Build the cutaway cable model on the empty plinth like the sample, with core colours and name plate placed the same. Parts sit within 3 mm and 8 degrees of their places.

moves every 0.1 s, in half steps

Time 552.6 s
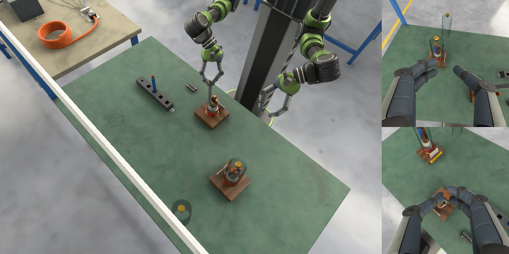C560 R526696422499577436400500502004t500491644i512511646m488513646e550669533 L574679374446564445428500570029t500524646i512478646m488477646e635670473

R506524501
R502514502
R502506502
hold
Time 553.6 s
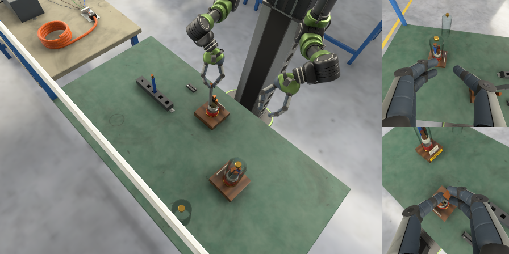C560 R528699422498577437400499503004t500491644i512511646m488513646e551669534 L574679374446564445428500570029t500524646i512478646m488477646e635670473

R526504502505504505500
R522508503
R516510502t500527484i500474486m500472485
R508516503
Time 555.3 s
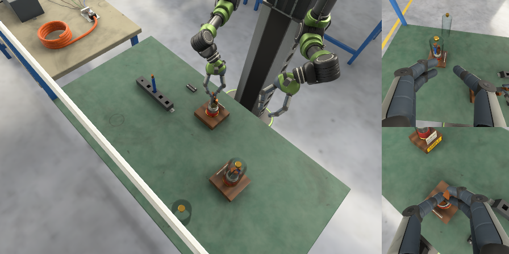C560 R531716422495579439400497504004t500491644i512511646m488513646e553670535 L574679374446564445428500570029t500524646i512478646m488477646e635670473

R502526502
hold
hold
hold
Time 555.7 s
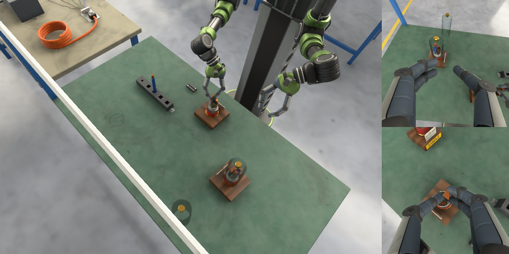C560 R531719422495579439400497504004t500491644i512511646m488513646e553670535 L574679374446564445428500570029t500524646i512478646m488477646e635670473

hold
Rt500521489i500480490m500478489
Rt500507497i500493497m500492497
Rt500499500i500501500m500501500
Rt500498500i500502500m500502500
Rt500498500i500503500m500503500
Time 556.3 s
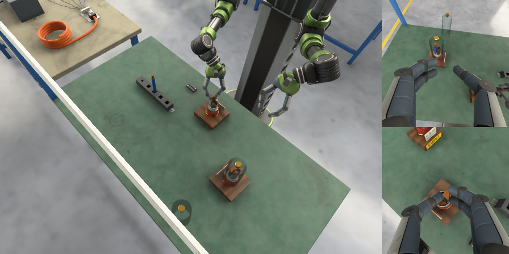C560 R531719422495579439400497504009t500488645i512513646m488514647e553670535 L574679374446564445428500570029t500524646i512478646m488477646e635670473

Rt500497500i500504500m500504500
Rt500492500i500507500m500506500
hold
Rm500503500
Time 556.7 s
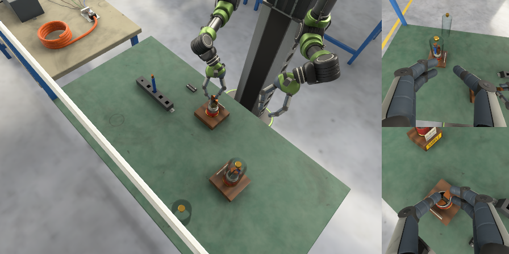C560 R531719422495579439400497504020t500482645i512518646m488519647e553669535 L574679375446564445428500570029t500524646i512478646m488477646e635670473

Rt500497501
R501496504
R501480506
R501462508t500496500i500504500m500504500
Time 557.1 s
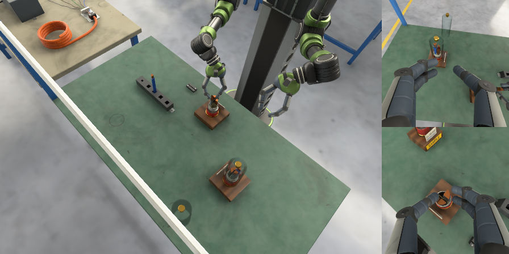C560 R531718422495579439400497504025t500479646i512520646m488520647e553670535 L574679374446564445428500570029t500524646i512478646m488477646e635670473

R496446516498504502500
R488440525493508503500m500503500
R463456543487518506500
R436478561480526509500
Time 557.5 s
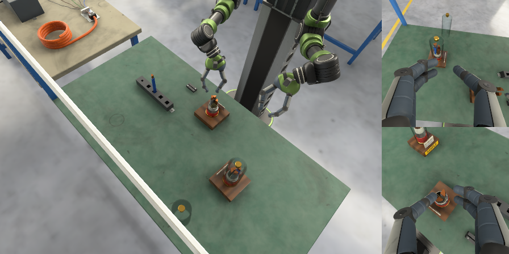C560 R528710426490576436401496510032t500475646i512524646m488524647e555670539 L574679374446564445428500570029t500524646i512478646m488477646e635670473

R412506576476532513500
R401522584474536514500
R401534584472538514500
R403540585469538516500
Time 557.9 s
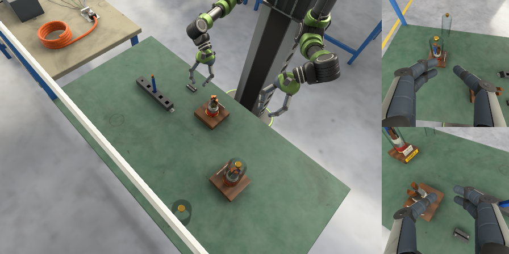C560 R515712437476567430404492526032t500475646i512524646m488524647e561670551 L574679375446564445428500570029t500524646i512478646m488477646e635670473

R405542581469538516500
R409544580469538516500
R410544576469538516500
R410546576467538515500
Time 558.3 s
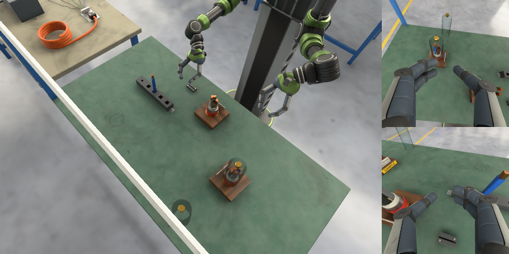C560 R498720450455550426413492548032t500475646i512524646m488524647e569669556 L574679375446564445428500570029t500524646i512478646m488477646e635670473

R406546573467538515500
R402548572467538515500
R400550564467536515500
R397548553469532516500
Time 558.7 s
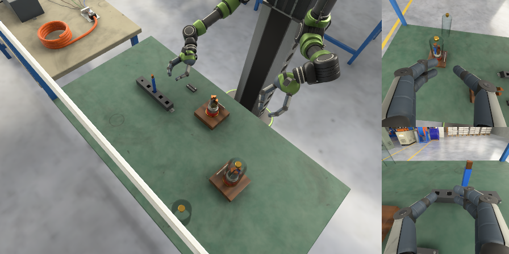C560 R482727460438533429424496565032t500475646i512524646m488524647e570669553 L574679375446564445428500570029t500524646i512478646m488477646e635670473

R408540533476526513500
R427530515482520510500
R449518501489514506500
R468510495491510503500
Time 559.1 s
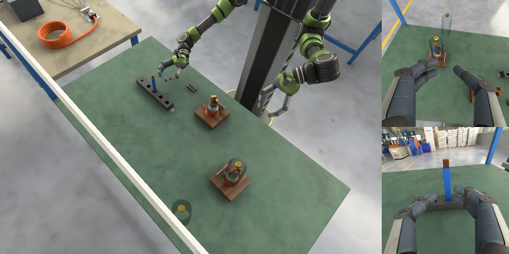C560 R470731463429523434432499573032t500475646i512524646m488524647e562670547 L574679374446564445428500570029t500524646i512478646m488477646e635670473

R483504493
R491502495498504502500
hold
hold
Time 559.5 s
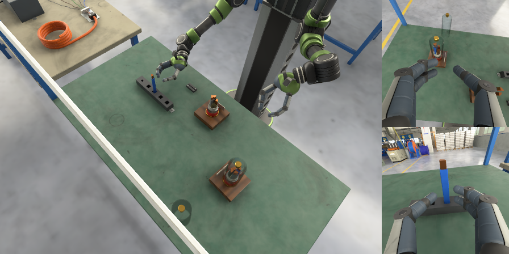C560 R468732462427521435433499575032t500475646i512524646m488524647e559670546 L574679375446564445428500570029t500524646i512478646m488477646e635670473

hold
hold
R489508490498500500500
R479516481
R466518471
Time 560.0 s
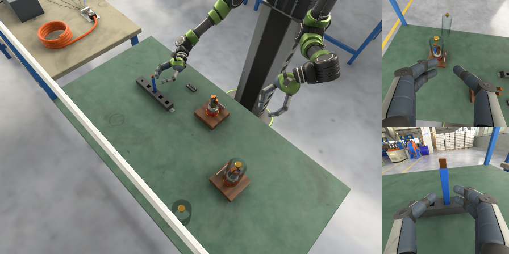C560 R467733461427521435433500575032t500475646i512524646m488524647e557670544 L574679375446564445428500570029t500524646i512478646m488477646e635670473

R461514466
R462506468
R468502473
R480498483
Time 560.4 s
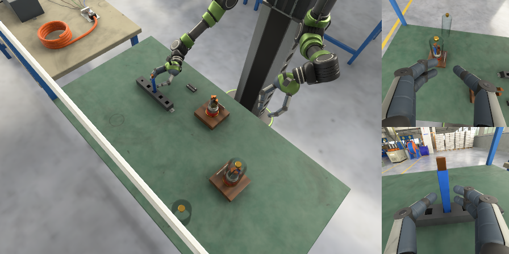C560 R461735455427521435433500575032t500475646i512524646m488524647e548670539 L574679374446564445428500570029t500524646i512478646m488477646e635670473

hold
hold
Rt500504500i500496500m500495500
Rt500512500i500488500m500488500
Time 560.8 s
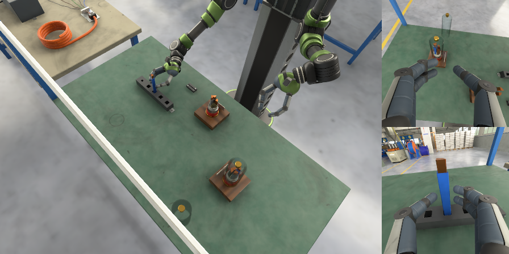C560 R460735454427521435433500575028t500477646i512522646m488522647e547669538 L574679375446564445428500570029t500524646i512478646m488477646e635670473

Rt500512500
Rt500504499i500497499m500496499
Rt500514494i500489496m500488495
Rt500525486i500482491m500480490
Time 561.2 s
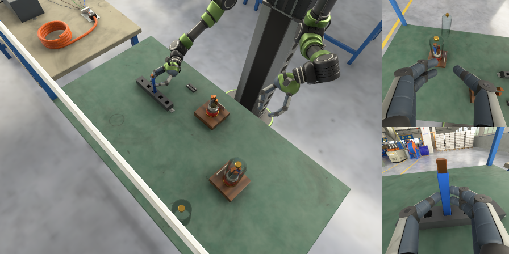C560 R460735454427521435433500575012t500485645i512514646m488515646e547669538 L574679375446564445428500570029t500524646i512478646m488477646e635670473

Rt500528484i500478490m500477489
Rt500528484i500478490m500476489
Ri500477489m500475488
Rt500527484m500474488
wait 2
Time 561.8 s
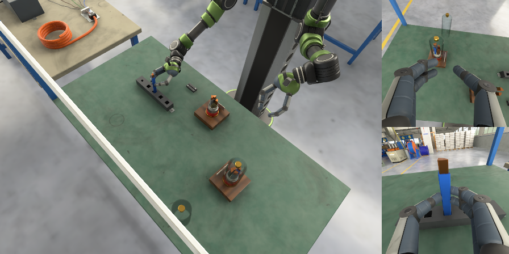C560 R460735454427521435433500575010t500487643i512513645m488514646e547669538 L574679375446564445428500570029t500524646i512478646m488477646e635670473

R502484502 L486504514498506500500
R502468502 L465510529498512500500
R502442500500498502500 L438516551498522500500
R502424500500494502500 L417520571496530499500
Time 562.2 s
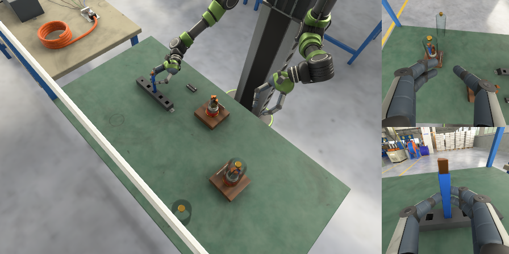C560 R460730454427521435433500574010t500487643i512513645m488514646e549670540 L568680379443564449433501575029t500524646i512478646m488477646e636670474

R513414494501482504500 L401520584496538499500
R524412485503468507500 L394520589494544501500
R538430477505458509500 L394518589494550501500
R545450472505452509500 L399518584494552501500
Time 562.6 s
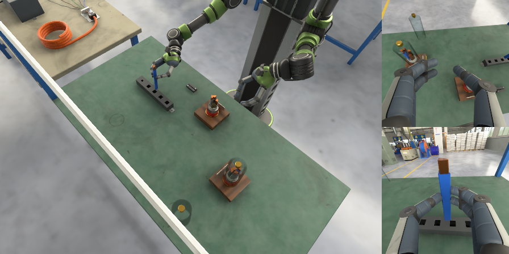C560 R464718452438520424422496563010t500487643i512513645m488514646e554670543 L551684393433563461452504588029t500524646i512478646m488477646e638670473

R547472469505450509500 L405516579494554501500
R547486469504448511500 L410516576494554501500
R547494467504448511500 L414514572494554501500
R549502469506448511500 L417516571494554499500
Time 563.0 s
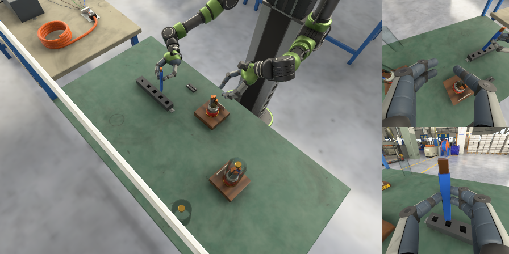C560 R472716446460520411408490539010t500487643i512513645m488514646e549670540 L537686405424561479479507597029t500524646i512478646m488477646e635670467

R549504467507448509500 L417516569494554499500
R549508467507448509500 L417520567494554499500
R550512465507448509500 L415524566494554501500
R552516463505448509500 L413530566494554501500
